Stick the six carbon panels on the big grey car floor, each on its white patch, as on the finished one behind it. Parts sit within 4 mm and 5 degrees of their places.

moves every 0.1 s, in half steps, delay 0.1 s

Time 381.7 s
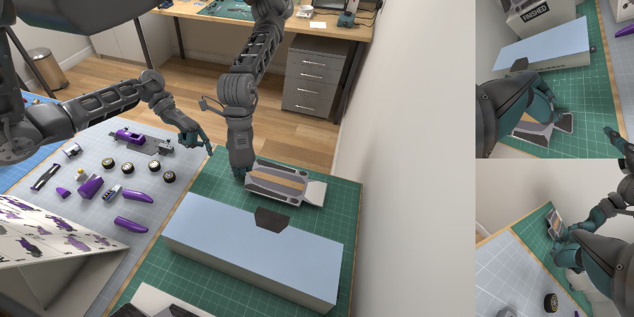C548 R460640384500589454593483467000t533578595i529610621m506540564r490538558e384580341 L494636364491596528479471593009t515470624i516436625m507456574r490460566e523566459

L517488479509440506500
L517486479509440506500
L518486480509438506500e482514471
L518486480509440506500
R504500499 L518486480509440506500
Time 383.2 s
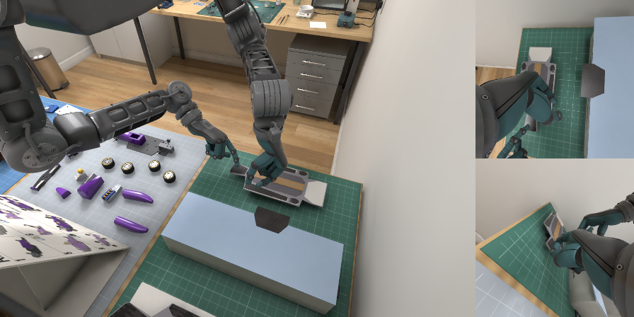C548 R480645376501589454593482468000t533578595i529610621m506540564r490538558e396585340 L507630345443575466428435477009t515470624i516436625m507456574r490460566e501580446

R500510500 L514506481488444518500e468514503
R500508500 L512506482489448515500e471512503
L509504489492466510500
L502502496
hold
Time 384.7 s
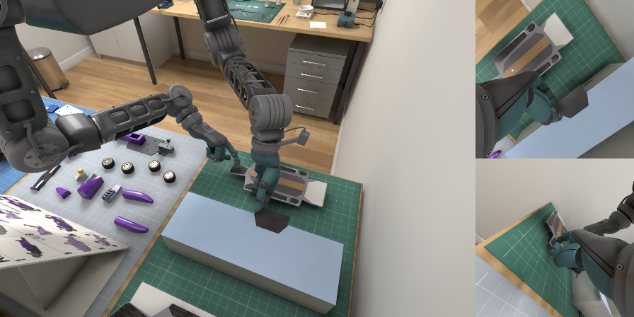C548 R480648377503589454593481468000t533578595i528612620m506540564r490538558e397585340 L509632331468556424471418451009t515470624i516436625m507456574r490460566e486585440

Ri503496502
Ri503496502
R498506501
R497508499i503495502
Ri504494502
hold
R502504499i504493503
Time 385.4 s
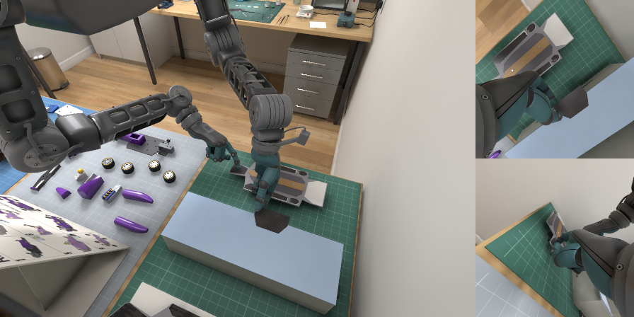C548 R480648377503589454593480468000t533578595i528612620m506540564r490538558e397585340 L509632331468556424471418451009t515470624i516436625m507456574r490460566e486585440

R503500498i504492503
R509498496
R513500494
R520504494
R522506490499498503500i502497501
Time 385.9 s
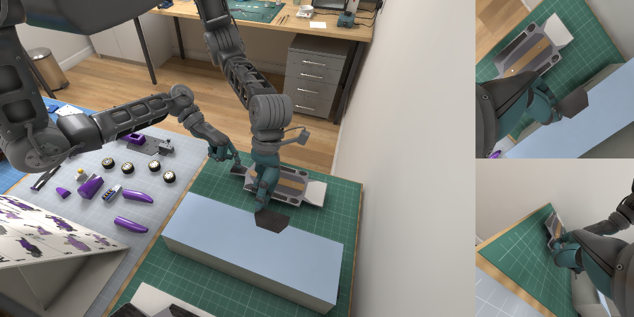C548 R482647376503589454593480468000t533578595i530607623m506540564r490538558e397585340 L509632331468556424471418451009t515470624i516436625m507456574r490460566e486585440

R511506485499500503500 L500498500
R494506477499502503500i502498500
R479506483499504503500
R467506491499504503500i500498500
R461504503i499497501
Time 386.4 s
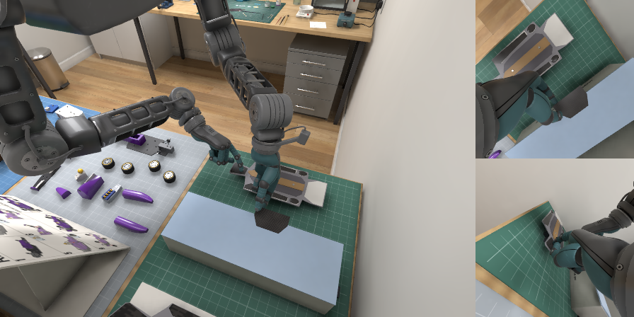C548 R482647373503588453592480468000t533578595i532609621m506540564r490538558e397585338 L509632330468556424471418451009t515470624i516436625m507456574r490460566e486585440

R464504508
R481502515501500504500i498496501
R500502524501498504500
R509502530501496504500i499496501
R512502528i500496502
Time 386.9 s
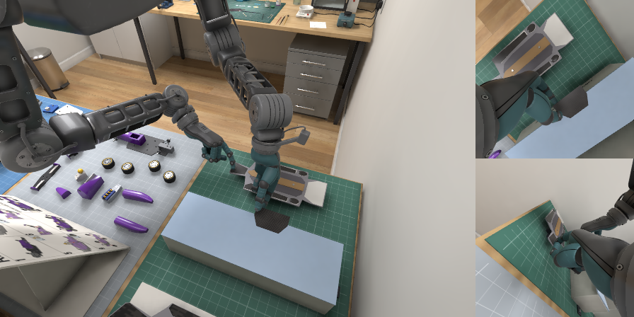C548 R477647377502589454593481468000t533578595i528609621m506540564r490538558e394584339 L509632330468556424471418451009t515470624i516436625m507456574r490460566e486585440

R520502511501498502500i501498501
R524500493501498502500
R515490490
R501480497503500501500i502499501
R499480496514500495500i501501500
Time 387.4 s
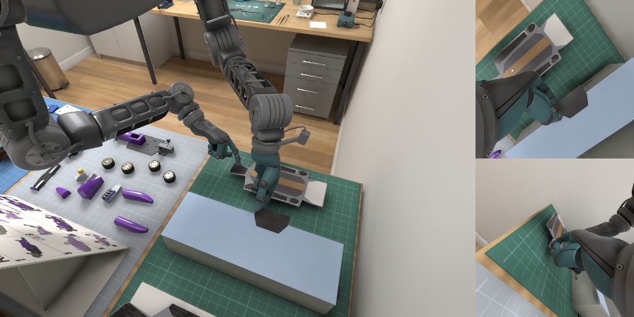C548 R481645378502589454593482469000t533578595i529607622m506540564r490538558e397585342 L509632331468556424471418451009t515470624i516436625m507456574r490460566e486585440

R508486487525500490500i500503499e485494457
R515490480536502485500
R517488479541502482500
R515490480539500483500
R513492484531500486500
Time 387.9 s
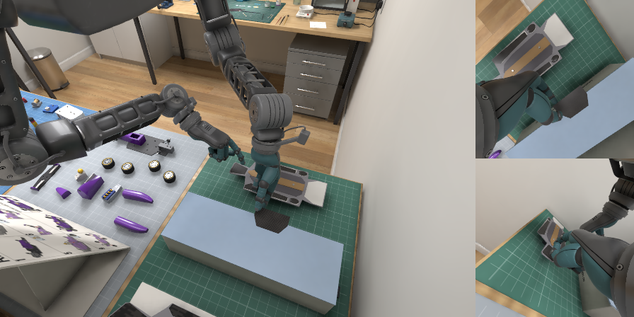C548 R484642375513597481591481463000t533578595i529610621m506540564r490538558e392583331 L509632331468556424471418451009t515470624i516436625m507456574r490460566e486585440

R508494490519500492500
hold
hold
hold
Lt500496500i500503500
hold
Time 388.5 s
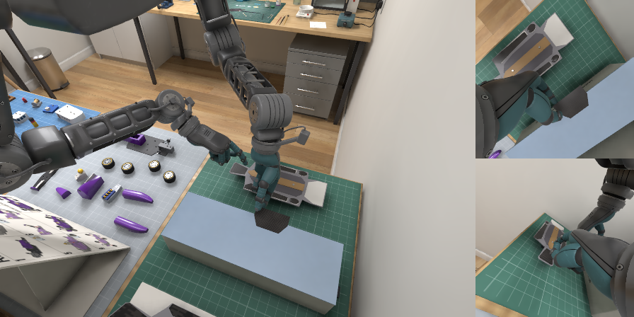C548 R486641374518598492590481461000t533578595i529610621m506540564r490538558e390581324 L509632331468556424471418451009t515470624i516436625m507456574r490460566e486585440

Lt500496500i500503500
Lt500496500i500504500
hold
Lt500497500i501504500
Lt500497500i501504500
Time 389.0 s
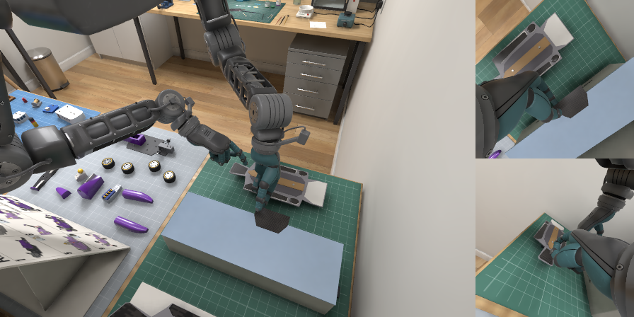C548 R486641374518598492590481461000t533578595i529610621m506540564r490538558e390581324 L509632331468556424471418451000t515464624i516442625m507456574r490460566e486585440

Lt500496500i501504500
Li500504500
Lt500496500i500504500
Lt500496500i500504500
Lt500498499i500502499
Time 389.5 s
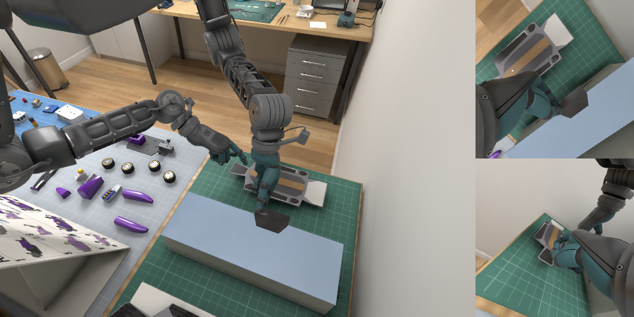C548 R486641374518598492590481461000t533578595i529610621m506540564r490538558e390581324 L509632331468556424471418451000t515460624i516446626m507456574r490460566e486585440

Lt500494497i501506497m500501498r500500498
Lt501491496i502510495m500500497r500500497
Lt501489496i501507497m500500497
Lt501486496i502510496m500500497r500500497
L500500500m500500497r500500497
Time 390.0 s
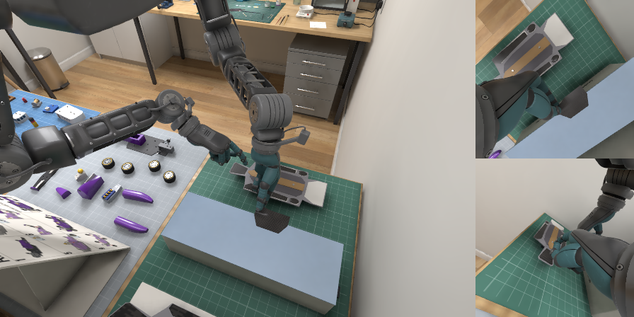C548 R486641374518598492590481461000t533578595i529610621m506540564r490538558e390581324 L509632331468556424471418451000t516460624i517448625m507456571r490460564e486585440

Lt500489497i502512496m500500497
Lm500500497r500500497
Lm500500497
Lt501490497m500500497r500499497
hold
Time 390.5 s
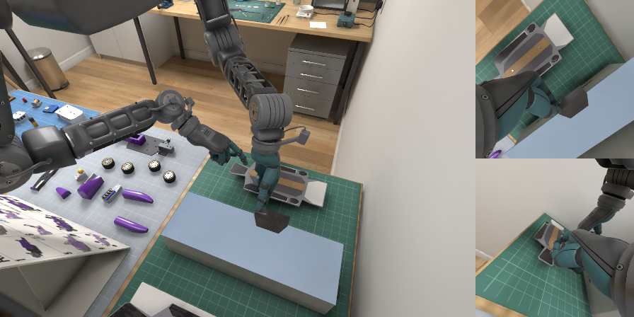C548 R486641374518598492590481461000t533578595i529610621m506540564r490538558e390581324 L509632331468556424471418451000t515458624i516447626m507456567r490460559e486585440

Lm500499497r500499498
hold
hold
Lr500499499
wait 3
L499500498
L499498498
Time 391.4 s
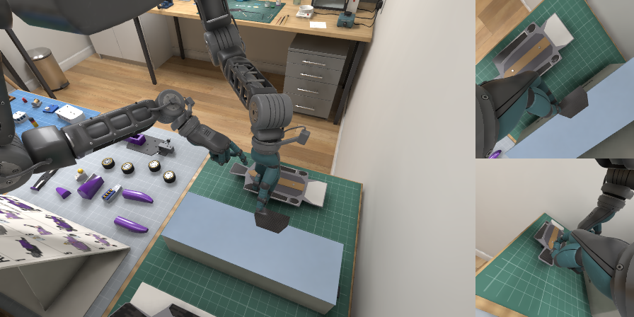C548 R486641374518598492590481461000t533578595i529610621m506540564r490538558e390581324 L509632331468556424471418451000t515458624i516447626m507455563r490458556e486585440

hold
L499498498
L499496498
hold
L499496498
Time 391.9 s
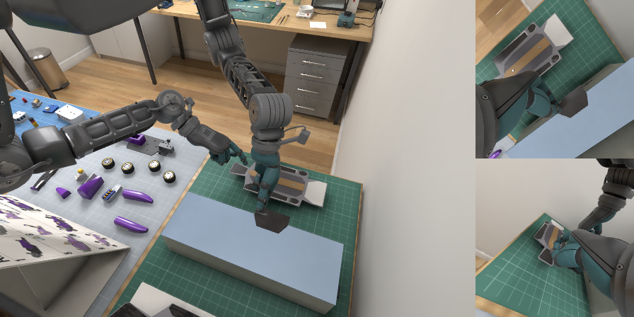C548 R486641374518598492590481461000t533578595i529610621m506540564r490538558e390581324 L509631330468556424471418451000t515458624i516447626m507455563r490458556e486585440

L501496497
L501494497
L501494497
L501494497
L501492497
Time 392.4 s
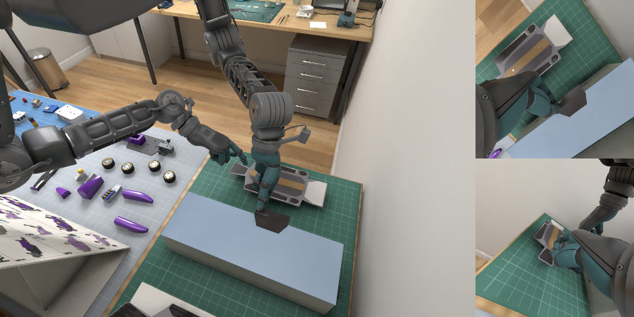C548 R486641374518598492590481461000t533578595i529610621m506540564r490538558e390581324 L509630330468556424471418451000t516458624i516447626m507455563r490458556e487585440

L501488497
L501486497
L502482496
L505476497t498492497r500499500e511498498
L506470498e513496498
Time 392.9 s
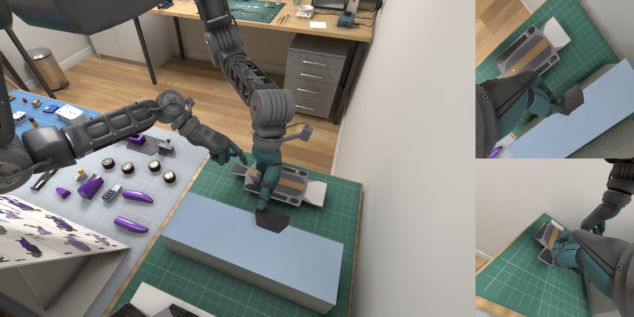C548 R486641374518598492590481461000t533578595i529610621m506540564r490538558e390581324 L510628329468557424471418451000t517457624i516444627m507455563r490458556e487584439

L513466505500504500500t497495498i503519494e516496501
L523462516501510497500i504523493e523494509
L542464529501524494500t500496498i504523493
L565470542503542491500t501497499i503524494
L578496551508556490500t502496499i501511496m500500501r500501501
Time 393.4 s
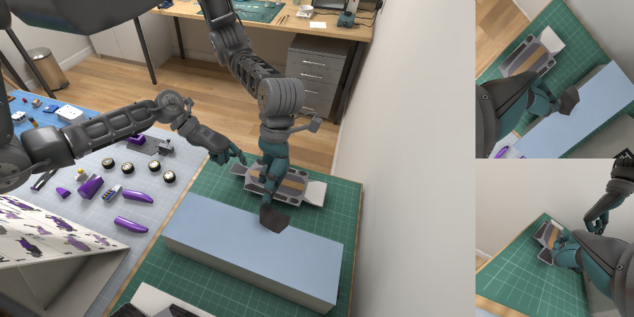C548 R485641374518598492590481461000t533578595i529610621m506540564r490538558e390581324 L514621331463557427465418454000t514454623i517446626m507455563r490457556e493583439

L578506543505564489500i500508498m500501503r500501502
R511502495 L580514542505566489500t503490497i502512496m500501502
R531502489 L580522542507566488500i502514495m500500501r499500500
R551502479499502498500 L580526542507566488500m500499499r500499499
R565502475e543514495 L577532542507566488500t503492498i502512496
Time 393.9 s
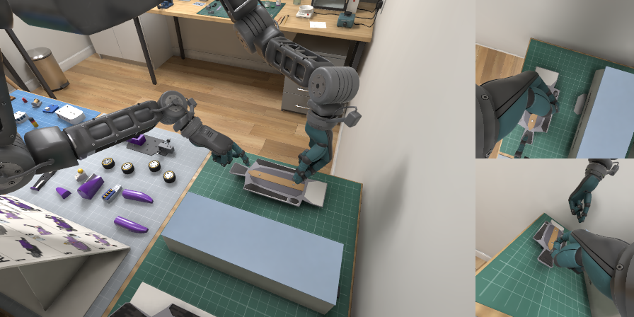C548 R489642373518598492590480461000t533578595i529610621m506540564r490538558e391581324 L534623345436565460437425478000t513455624i517446626m507456565r490458558e512574442

R572502470501500497500 L573536540504564488500t502495499i501509497m500500498r500500499
R575502468 L568538536504560488500t502498499i501506498m500501501r500501501
R572504470499500498500 L553538532505548489500t502499499i501505498m500501504r500502503
R573502472 L532538519502532492500m500501505r500502504
R566502472499500498500 L516530509500516493500t502498499i501506498r500501503
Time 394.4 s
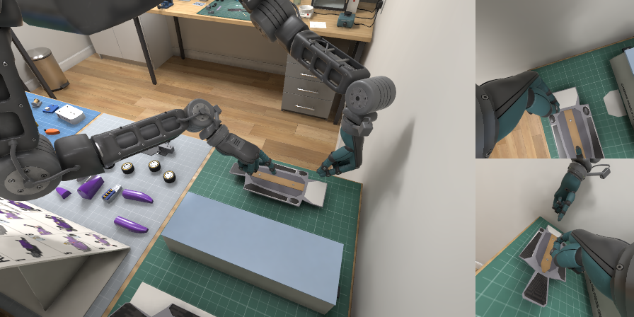C548 R508642365520598491589479460000t533578595i529610621m506540564r490538558e403585324 L552633356432573500427433513000t513456624i517446626m507456565r490458558e522565438

R558502475e543506492 L505514504499506496500
R539500483
R519498492499500498500 L500500500t501498499
hold
hold
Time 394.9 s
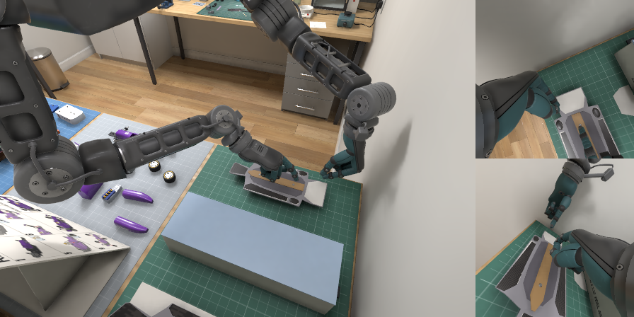C548 R520643360520597491589478461000t533578595i529610621m506540564r490538558e413586324 L554637358435575505427435519000t514457623i517446626m507456568r490459561e522565437

R500500500 Li501505499
R487500506498500501500 L488498493498500497500t501500499i501503499
R462500516493500505500 L468494481495504489500t501508500i500495500m500500502r500500502
R438498526490500507500 L445490470491506480500t501516501i499487501m500500505r500501505e488520528
R421498533486500507500 L430486461489508474500t501517500i498482501m499500506r500501505
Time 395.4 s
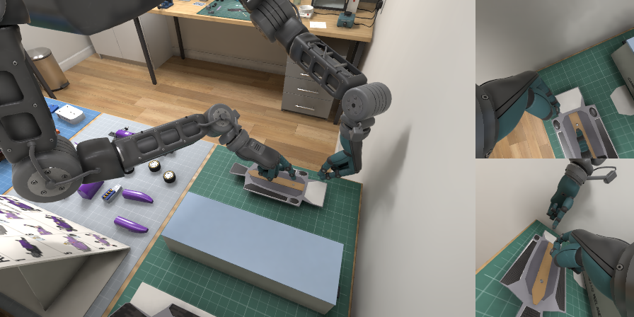C548 R517643361519597489589478461000t533578595i529610621m506540564r490538558e411586324 L552637356437578505424438521000t514459623i518448626m507456569r490459561e521566439

R414498537484500509500 L422484457487508470500i497484501
R412498538482500510500e460494520 L421484455487508470500t500505500i498489499
R414496537482502510500e463492520 L423488455487508470500i499497498
R414496537484502509500e461492522 L428494455486508473500
R412498538485500510500e463492523 L429506457486508476500
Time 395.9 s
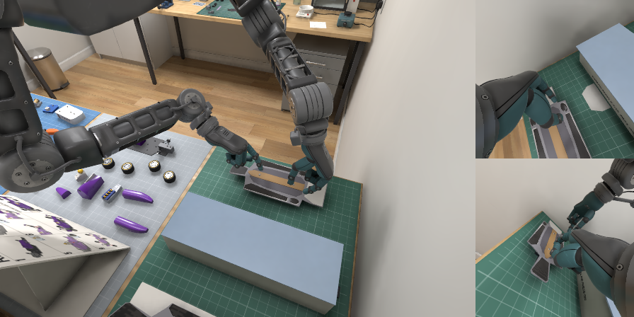C548 R494642370512596474591479464000t533578595i529610621m506540564r490538558e399585329 L533633344461592499413463533017t515476624i515430627m506456575r490460566e515572443

R412498538485500510500e464490525 L436520459485504479500t500499500
R414498537484502509500e466488528 L442532462485502481500
R412498538482502510500e467488530 L448538463486502483500
R420498535485500510500 L459540468488502486500
R433498529488500508500 L470540477490502490500
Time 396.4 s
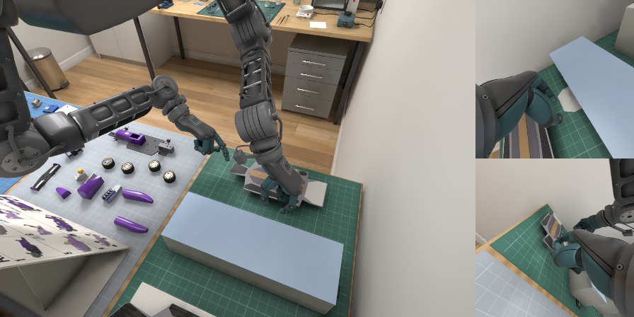C548 R470641380504592461592482466000t533578595i529610621m506540564r490538558e389582336 L517639333479597488409486540016t515475624i515431626m506456575r490460566e506577440

R453498520491500504500 L483536485
R478500510 L490530492498498497500
L497520495
hold
hold
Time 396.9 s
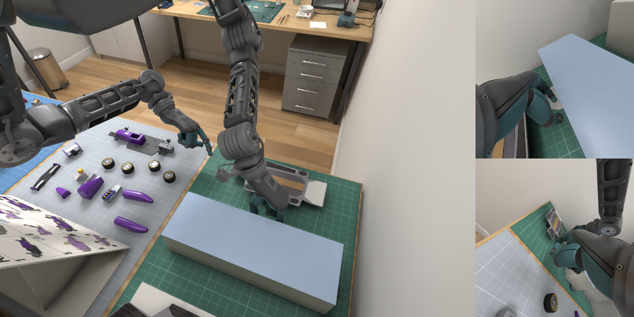C548 R459640384501589454593482467000t533578595i529610621m506540564r490538558e385580340 L512648329485597484409493540016t515474624i515431626m506456575r490460566e501579437

hold
hold
L498506501t500499501
L497512499
L496514501
L497510499
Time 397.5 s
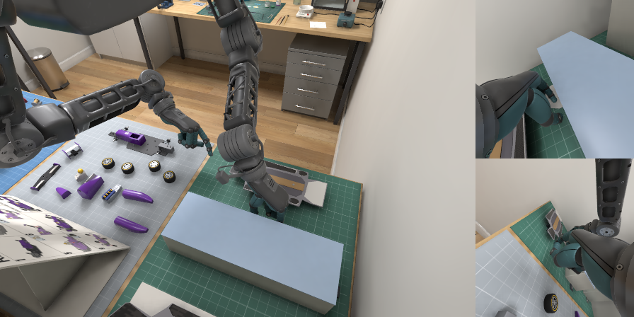C548 R460640384501589455593483467000t533578595i529610621m506540564r490538558e386580340 L512649329485597484409492540015t515474624i515431626m506456575r490460566e500579436

L497508499
L499506498
L500504500
hold
L500502500
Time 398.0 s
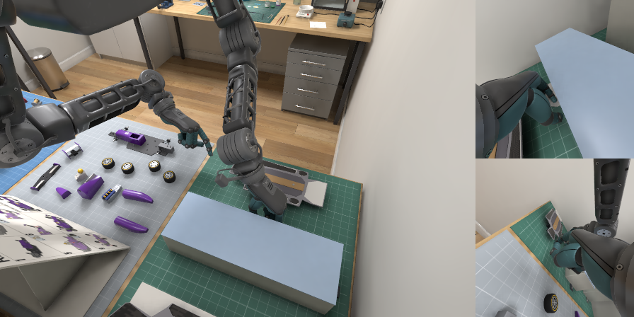C548 R460640384501589455593483467000t533578595i529610621m506540564r490538558e386580340 L511651329485597484409492540015t515474625i515431626m506456575r490460566e499580436

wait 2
L500502500
L500504500i499500501
hold
Li499500501
L498502501i499500500
L499500503
L499498503i500500499
L500494500
L502490499
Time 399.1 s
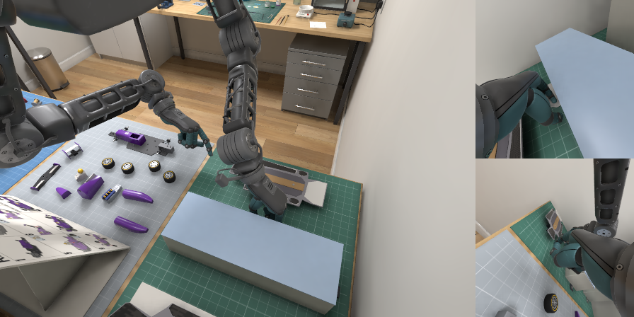C548 R460640384501589455593483467000t533578595i529610621m506540564r490538558e386580340 L511651329485597484409493540014t515474625i515433626m506456575r490460566e499580436

L502490499
L501492502
L500492500
L501494502
hold
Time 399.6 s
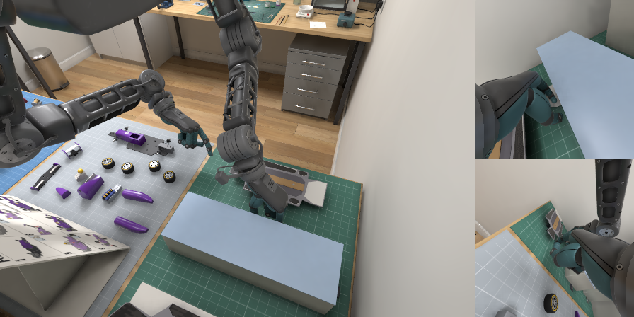C548 R460640384501589455593483467000t533578595i529610621m506540564r490538558e386580340 L512649329485597484409493540014t515474625i515433625m506456575r490460566e500580436

L500500500
hold
hold
L500496500498500497500
L502492499497500492500
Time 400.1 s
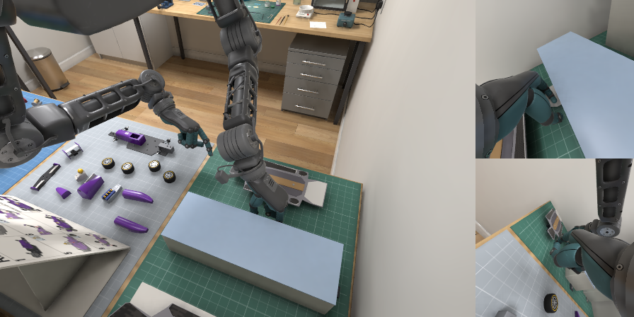C548 R460640384501589455593483467000t533578595i529610621m506540564r490538558e386580340 L512648329485597483409493540014t515474625i515433625m506456575r490460566e500580437

L503492501496498491500e505500504
L503492501495498489500
L503492501495498489500
L500494500497496488500
L500494500495496486500
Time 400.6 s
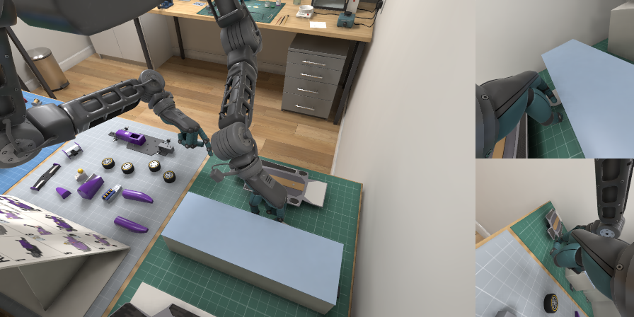C548 R460640384501589455593483467000t533578595i529610621m506540564r490538558e386581340 L513646329494598479408503539014t515474625i515433625m506456575r490460566e500580438

L503492501494496487500
L506492501494498487500
L504492499494498487500
L501494497495498489500
L499494498496498491500
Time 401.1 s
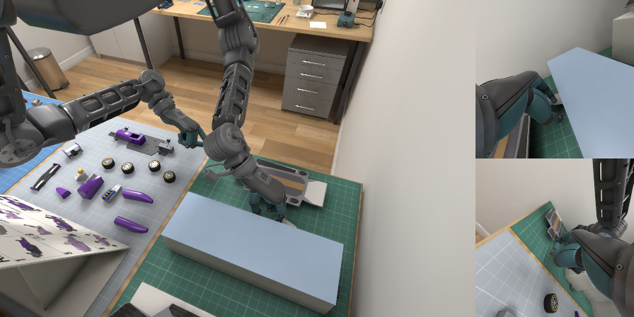C548 R460640384501589455593483467000t533578595i529610621m506540564r490538558e385581340 L514644329507596474408516536014t515474625i515433625m506456575r490460566e498581439

L500496500498498494500
hold
hold
L502496499501498494500t500494500i500499501
L506494498504498488500i500498501
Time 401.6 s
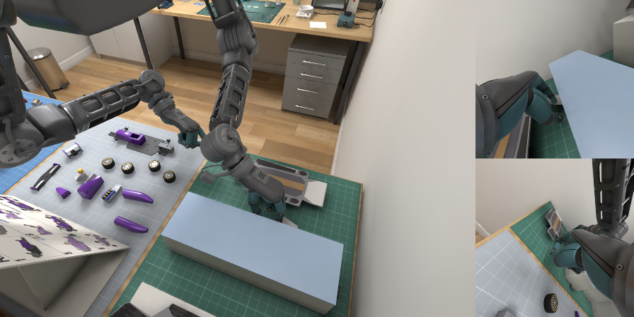C548 R460640384501589455593483467000t533578595i529610621m506540564r490538558e385581340 L514643328511596474408520534014t515474625i515433625m506456575r490460566e498581439

L506492498505498487500t500494500
L509492499507498485500t500494500i500499500
L508492497508500487500t500495500
L508494497508500490500t500495500
L509496499t500495500
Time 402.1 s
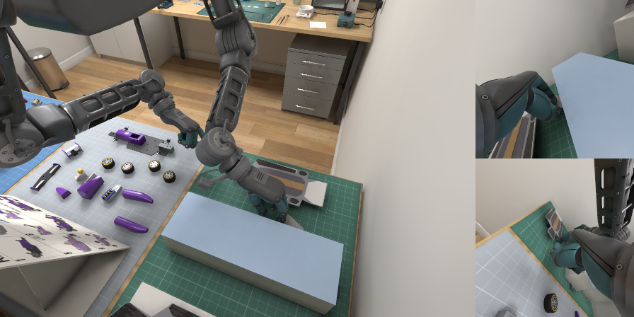C548 R460640384501589455593483467000t533578595i529610621m506540564r490538558e386581340 L517641328524595480411529535005t515464625i515431626m506456575r490460566e497580435

L509498499t500495500
L506498498t500495500
L504498499t500496498i500506499m500500499
Lt501492497i501511498m500500497r500499498
L502500499t501491496i501514497r500500497
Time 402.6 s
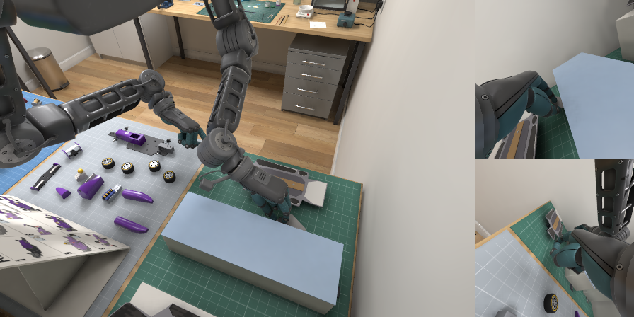C548 R460640384501589455593483467000t533578595i529610621m506540564r490538558e385581340 L518641328524595480411530535000t515457624i515434626m506456574r490460566e497580434

Lt500496499i500506499m500500497
Lt500499500m500500497r500500497
Lm500500497r500500497
Lt500499500m500500497
Li500502499m500500497r500499498
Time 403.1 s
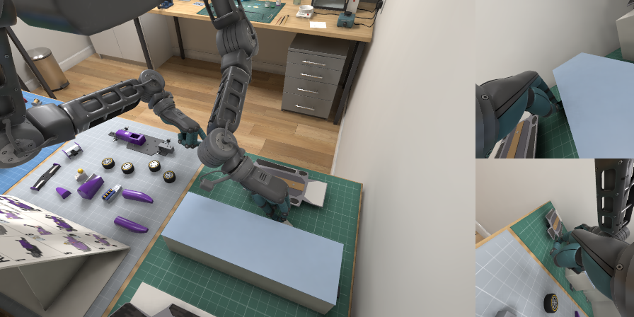C548 R460640384501589455593483467000t533578595i529610621m506540564r490538558e385581340 L518641328524595480411530535000t515454623i516440625m506456569r490460561e497580434

Lt500498499r500499498
Lm500500498
Lr500499499
hold
hold
hold
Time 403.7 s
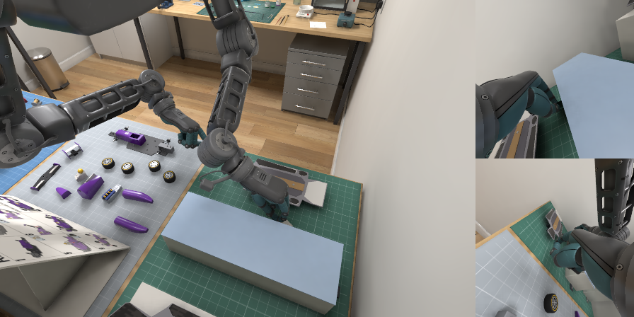C548 R460640384501589455593483467000t533578595i529610621m506540564r490538558e385581340 L518641328524595480411530535000t515454623i516441624m506456566r490458559e497580434

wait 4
L502496503
L502492506
L504488509
L505486514502500499500e513496513
L506482515
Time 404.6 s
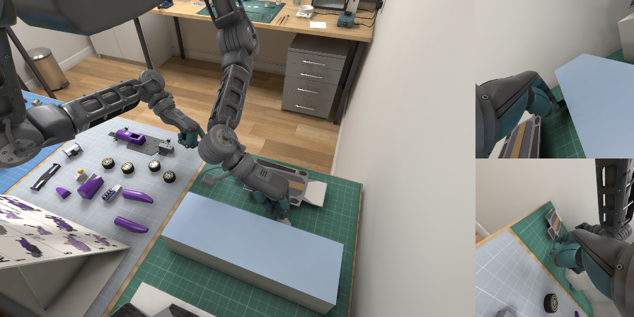C548 R460640384501589455593483467000t533578595i529610621m506540564r490538558e385581340 L519639329524595481411530535000t515454623i516441624m506456566r490458559e498580436

L506480515
L507480517
L507478517
L507476514
L505478511
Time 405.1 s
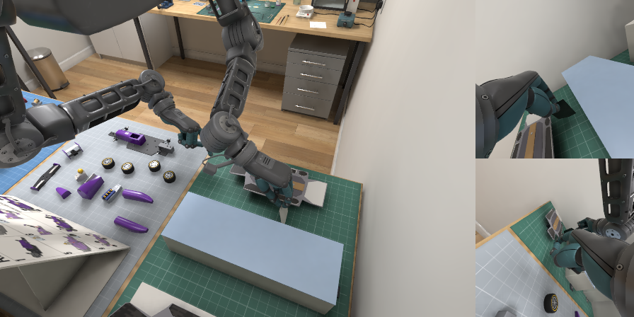C548 R460640384501589455593483467000t533578595i529610621m506540564r490538558e386580340 L521633334525595481411530535000t515453623i516441624m506456566r490458559e501580441

L502486506
hold
L500500500
hold
L501498502498498501500
L502490503497490507500
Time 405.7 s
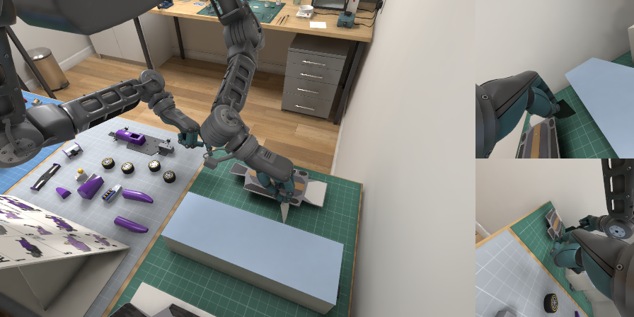C548 R460640384501589455593483467000t533578595i529610621m506540564r490538558e386580340 L521631335525595481411530535000t515453623i516441624m506456566r490458559e502580443

L507480507497482509500
L510470510495476513500
L512466514494472516500e498502497
L515474514494470519500
L518480512494470519500
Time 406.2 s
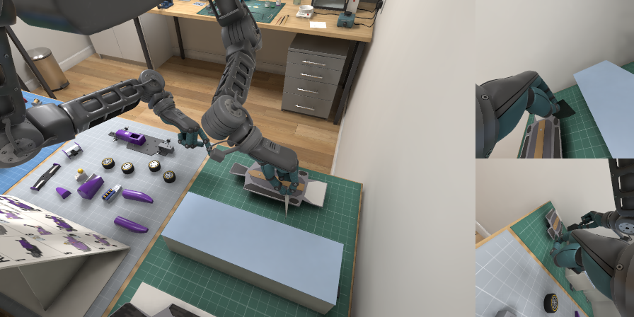C548 R460640384501589455593483467000t533578595i529610621m506540564r490538558e386581340 L523625337518596481404522518000t515453623i516441624m506456566r490458559e501580442

L521490512494470519500
L524494510495472518500
L524496510495470518500
L525498512495470518500
L522498511494470519500
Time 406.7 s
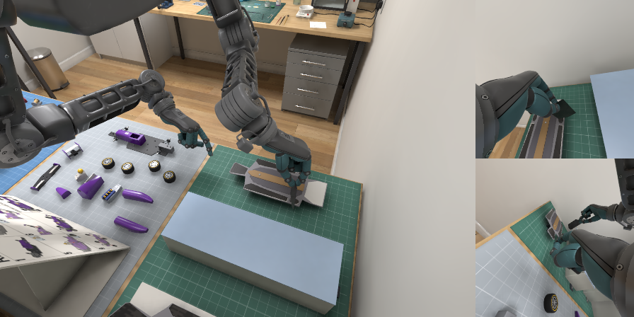C548 R460640384501589455593483467000t533578595i529610621m506540564r490538558e385581340 L528622340507597479401505490000t515453623i516441624m506456566r490458559e498581440

L525498512492470517500
L525496512492470517500e498498487
R503500498 L525496512495470518500
R522500490504500499500 L525496512495470518500
R542500481508500497500 L522498511494470519500
